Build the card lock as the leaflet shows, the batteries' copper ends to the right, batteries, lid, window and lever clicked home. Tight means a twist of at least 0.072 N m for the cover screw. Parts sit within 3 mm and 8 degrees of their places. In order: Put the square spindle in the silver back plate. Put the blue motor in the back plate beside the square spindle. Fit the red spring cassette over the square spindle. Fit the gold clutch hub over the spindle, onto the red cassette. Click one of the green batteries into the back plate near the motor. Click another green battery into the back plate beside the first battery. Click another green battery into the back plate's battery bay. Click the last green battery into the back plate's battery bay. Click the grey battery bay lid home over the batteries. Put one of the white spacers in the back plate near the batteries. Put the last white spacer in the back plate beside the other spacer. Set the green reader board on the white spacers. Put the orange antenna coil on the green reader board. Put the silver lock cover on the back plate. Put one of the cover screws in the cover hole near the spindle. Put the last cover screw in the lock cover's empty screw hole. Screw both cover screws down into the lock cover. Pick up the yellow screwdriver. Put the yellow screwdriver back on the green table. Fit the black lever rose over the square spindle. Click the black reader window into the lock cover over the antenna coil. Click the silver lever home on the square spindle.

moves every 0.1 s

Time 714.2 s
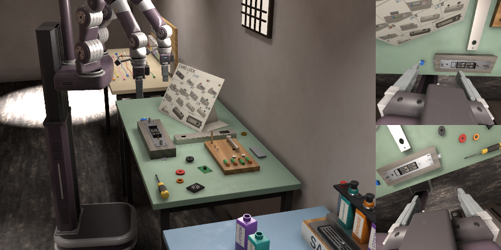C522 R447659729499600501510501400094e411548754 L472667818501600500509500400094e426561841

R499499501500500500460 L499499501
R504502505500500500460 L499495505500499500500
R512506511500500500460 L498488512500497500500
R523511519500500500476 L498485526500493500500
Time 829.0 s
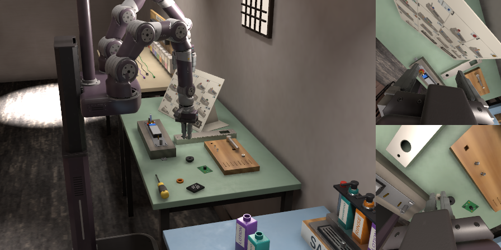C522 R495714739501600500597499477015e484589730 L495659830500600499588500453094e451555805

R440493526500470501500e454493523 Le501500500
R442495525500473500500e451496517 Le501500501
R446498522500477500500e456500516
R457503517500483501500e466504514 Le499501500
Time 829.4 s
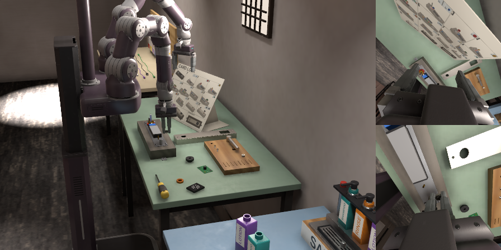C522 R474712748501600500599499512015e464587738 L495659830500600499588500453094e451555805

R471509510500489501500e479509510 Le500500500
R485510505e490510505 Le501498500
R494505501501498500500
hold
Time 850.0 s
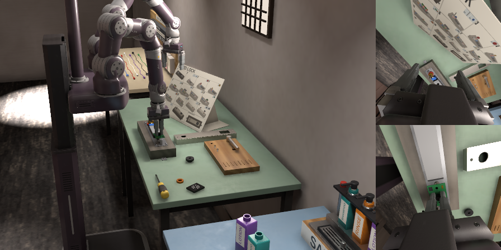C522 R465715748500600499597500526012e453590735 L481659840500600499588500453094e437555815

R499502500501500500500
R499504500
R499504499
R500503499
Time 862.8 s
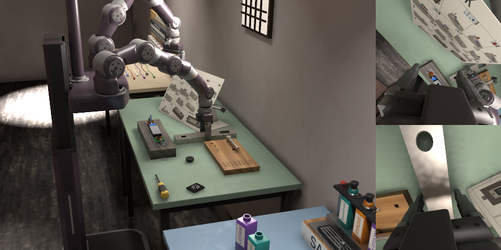C522 R521731780500600500475500597079e479630747 L481659840500600499588500453094e437554815

R499501499
hold
hold
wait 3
R500498498
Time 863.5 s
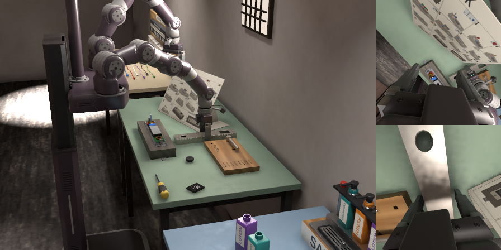C522 R520732780500600500475500597079e479630747 L481659840500600499588500453094e437554815

hold
hold
hold
R499499499500500500460
R499499499500500500460
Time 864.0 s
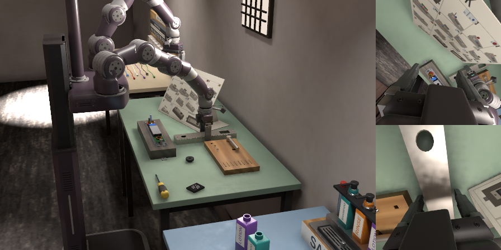C522 R521732780500600500475500597079e479630747 L481659840500600499588500453094e437554815

R499499499500500500460
R499499499500500500490
R499493499500501500490
R498482499500504500490
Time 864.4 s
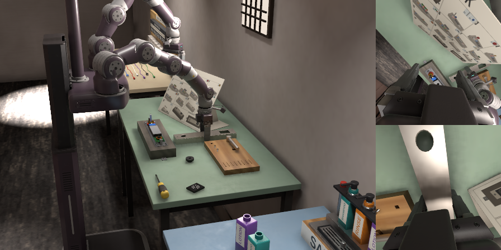C522 R520732780500600500475500597060e479629747 L481659840500600499588500453094e437554815

R495466499500510499500
R488451498500518500500
R477443497500526501500
R465444495500532501500
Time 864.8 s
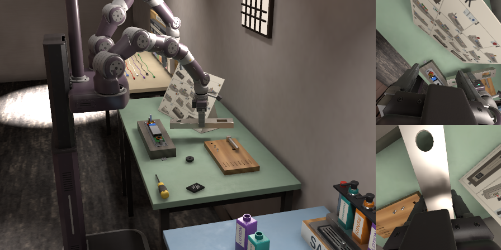C522 R516714779501600501500499600060e476610746 L481659840500600499588500453094e436554815

R455450494500535501500
R448456493500537501500e467451492
R443463492500538501500
R439470491500538502500
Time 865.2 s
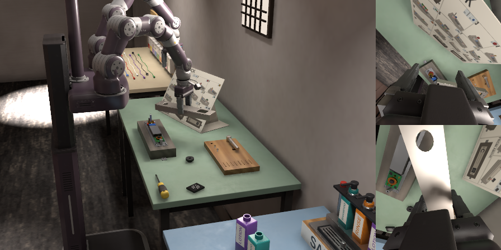C522 R492695776502600501559499581060e462587743 L481659840500600499588500453094e437554815

R436480491500537502500
R434489491500536502500
R438503492500532501500
R448518493500527501500
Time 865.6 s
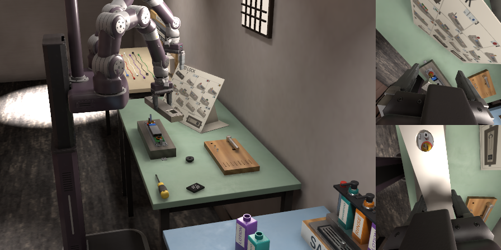C522 R466693773501600500591499542060e447577741 L481659840500600499588500453094e437554815

R463526494500521502500
R481525496500513501500
R493517498500507500500
R498507499
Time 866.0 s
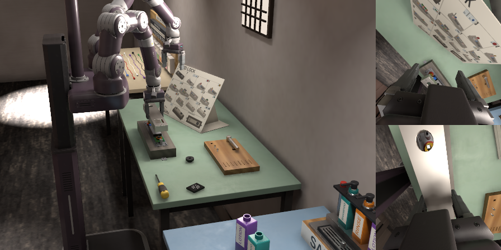C522 R459703772500600499597500525060e444583745 L481659841500600499588500453094e437554815

hold
hold
hold
R499506499
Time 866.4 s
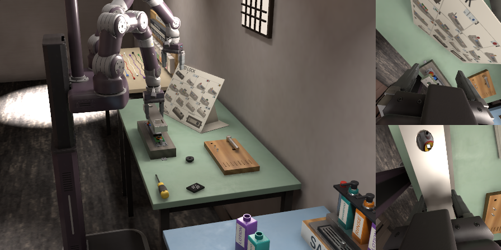C522 R459703772501600500597500525060e444583745 L481659840500600499588500453094e437554815

R499513500
R499517500
R499517499
R499517499501500500500
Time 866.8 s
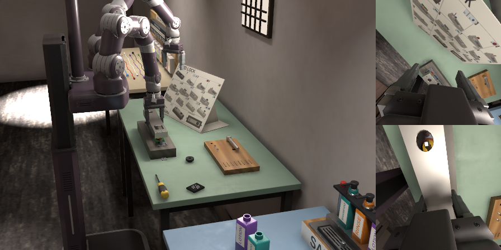C522 R459710772500600499597500525060e446589748 L481659841500600499588500453094e437554815

R499516499
R500514499
R499512498
R499508499
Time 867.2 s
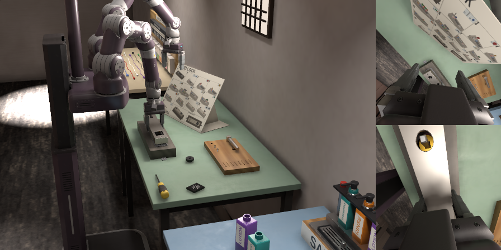C522 R459717772500600500597500525060e447595750 L481659840500600499588500453094e437554815

R499505499
R500503499
R500503499
R499501499
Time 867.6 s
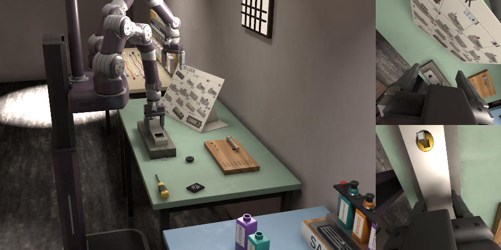C522 R459720772500600500597500525060e448597751 L481659840500600499588500453094e437554815

hold
hold
hold
R499500499500500500510
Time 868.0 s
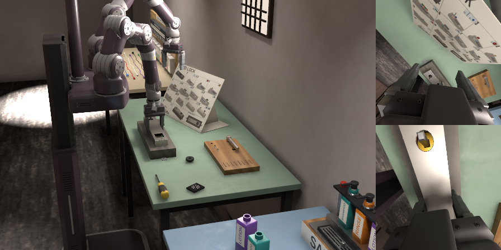C522 R459720772500600500597500525063e448597751 L481659840500600499588500453094e437554815

R499500499500500500508
hold
hold
R500495499
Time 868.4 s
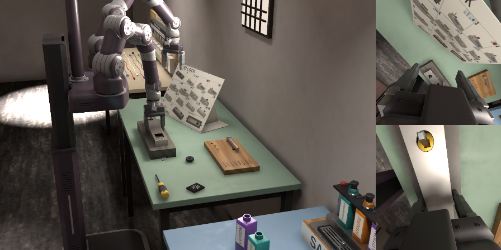C522 R459720772500600500597500525068e448598751 L481659840500600499588500453094e437554815

R500488499
R500483498
R501481498500501500500
R505483496500503500500
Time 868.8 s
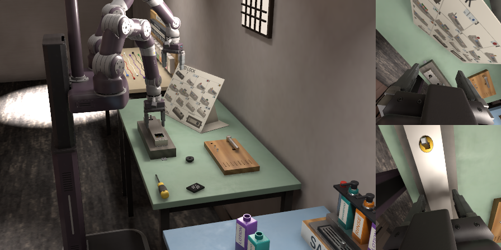C522 R459714772500600500597500525068e447592749 L481659840500600499588500453094e437554815

R511488494500505500500
R520493491500509500460
R530496488500513500460
R540498484500518500463
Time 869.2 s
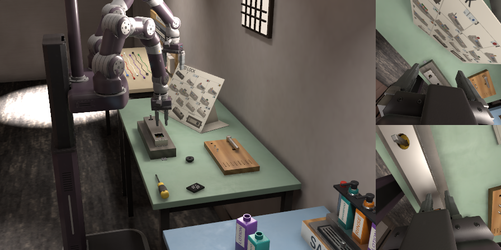C522 R470711768500600500600500509027e452590746 L481659841500600499588500453094e437554815

R550499480500524500500
R556500477500529500500
R558501476500531499500
R558502476499533499500
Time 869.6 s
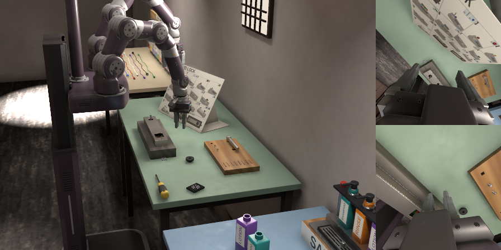C522 R490711761499600501596501473026e465593738 L481659840500600499588500453094e437554815

R559502476499534499500
R559502476500533499500
R559502476500531499500
R556503477500528499500
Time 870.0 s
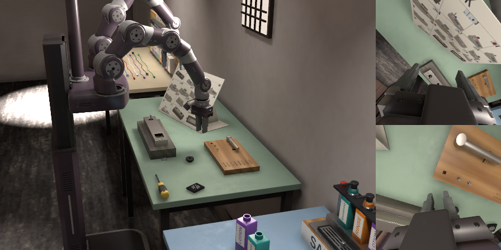C522 R518712750499600500570501428026e478600731 L481659840500600499588500453094e437554815

R551506479499525499500
R540510483499519499500
R525513489500512499500
R512511494500507499500
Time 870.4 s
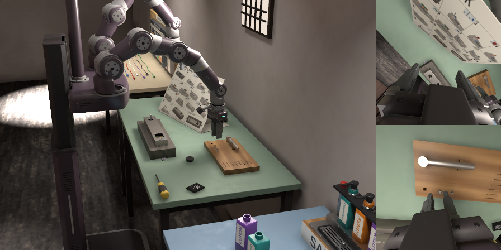C522 R533717745499600500551501414026e487610726 L481659840500600499588500453094e437554815

R504505498
hold
R499499500
R499500500500500499500
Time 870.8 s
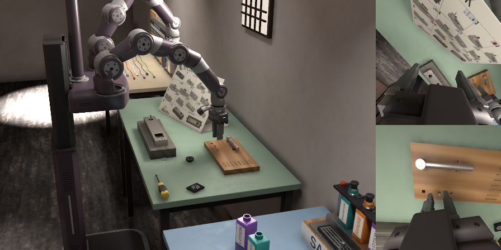C522 R534717745500600500549500413026e487612726 L481659840500600499588500453094e437554815

hold
R499499499
hold
R496502498
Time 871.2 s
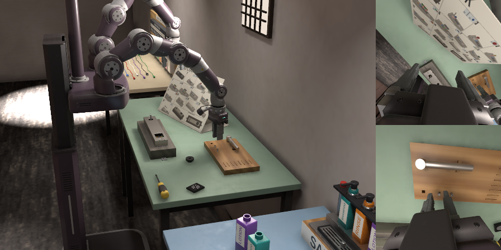C522 R534718744500600500549500413026e487612726 L481659840500600499588500453094e437554815

R492507495
R490513494
R492518495e498516498 Le502501500
R495519497
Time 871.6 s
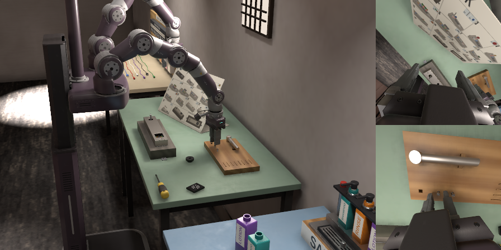C522 R531724743500600500549500413026e487615726 L481659840500600499588500453094e437554815

R498514499
R499508500
R499502500
hold
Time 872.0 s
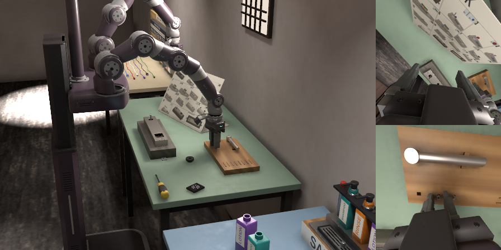C522 R530727743500600500549500413026e487619726 L481659840500600499588500453094e437554815

hold
hold
R500499499500500500474
hold
R499499499
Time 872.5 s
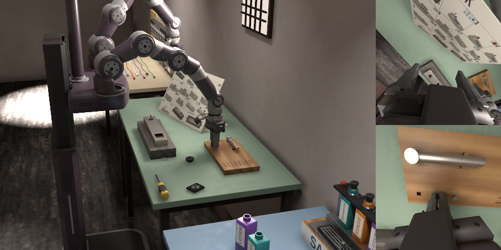C522 R530727743500600500549500413009e487619726 L481659840500600499588500453094e437554815

hold
R499496500
R499491500
R499488499
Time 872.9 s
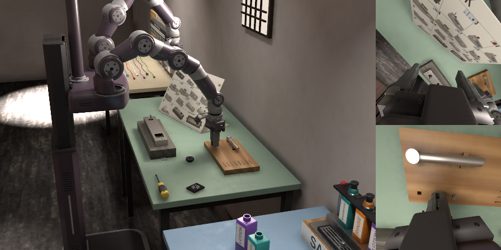C522 R530726743500600500549500413008e487617726 L481659840500600499588500453094e437554815

R499487499
R499487499
R499486500500499500500
R498486500500498500500
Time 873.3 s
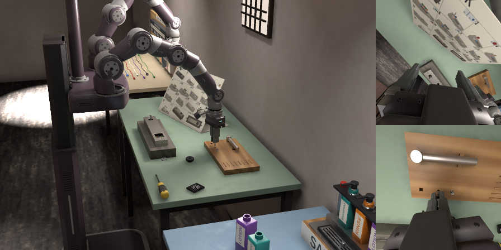C522 R530720743500600500550500413008e486612725 L481659840500600499588500453094e437554815

R498486500500497500500
R497484501500497500500
R495480503500496500500
R488473509500492500500
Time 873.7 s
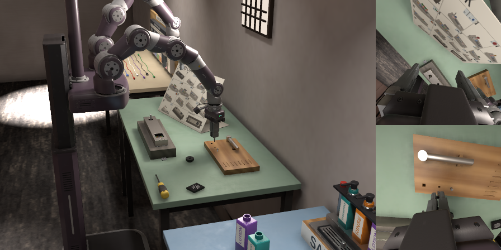C522 R529714743501600500554500416008e484606726 L481659840500600499588500453094e437554815

R476467518500488501500
R465467527500484501500
R456473534500481501500
R451480538500479501500
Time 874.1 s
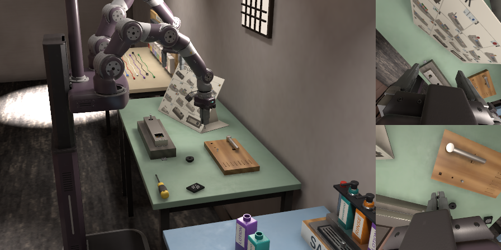C522 R516701754501600500571499430008e475592731 L481659840500600499588500453094e437554815

R450485540500477501500
R449488540500476501500
R448490540500476501500
R448492541500476501500
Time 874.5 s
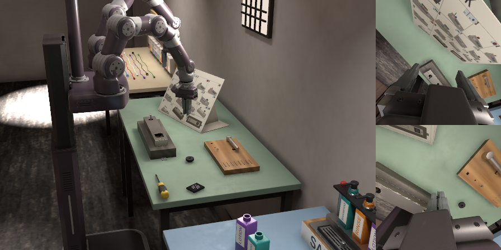C522 R498696768501600499588499453008e462585740 L481659840500600499588500453094e437554815

R448494541501476501500
R447495541501476501500
R447497541501477501500
R447500540500478501500
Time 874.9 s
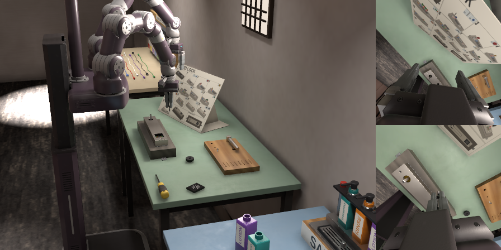C522 R474694787501600500600499490008e450584749 L481659840500600499588500453094e437554815

R448503540500479501500
R452510538501481501500
R458520532501484501500
R469526522501487501500
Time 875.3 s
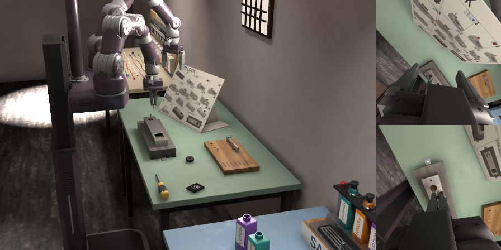C522 R456697802501600499599500515008e440590759 L481659841500600499588500453094e437554815

R484525511501492500500
R494518503501496500500
R498509500
hold
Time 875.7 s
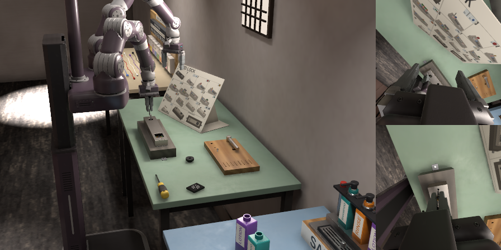C522 R450706806500600500597500525008e438596763 L481659840500600499588500453094e437554815

hold
hold
R499500499
R499502498
R499504498500500501500
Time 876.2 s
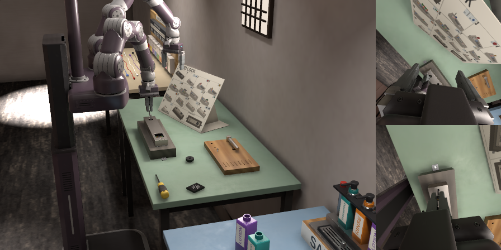C522 R450707806500600500597500525008e438597763 L481659841500600499588500453094e437554815

R499505498
R499504498
R499503499
R499502499
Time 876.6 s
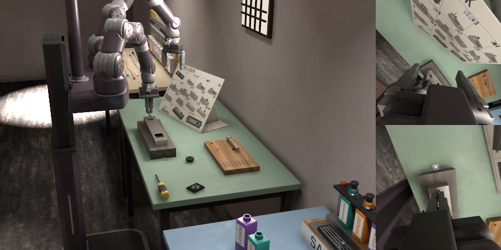C522 R450709806499600499597501525008e438598763 L481659840500600499588500453094e437554815

R499502499
R500503499
R500504499
R499504499
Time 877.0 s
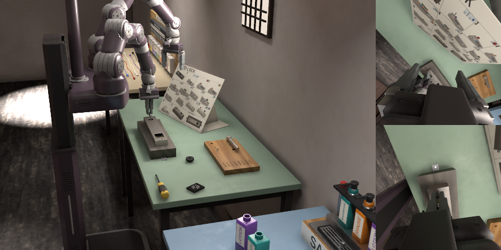C522 R450710806499600499597501525008e438600764 L481659840500600499588500453094e437554815

R499504499
R499504499
R499505498
R499505498
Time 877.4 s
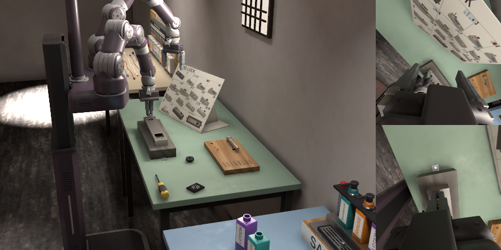C522 R450712806499600499597501525008e438601764 L481659840500600499588500453094e437554815

R499505499
R499504499
R499503499
hold
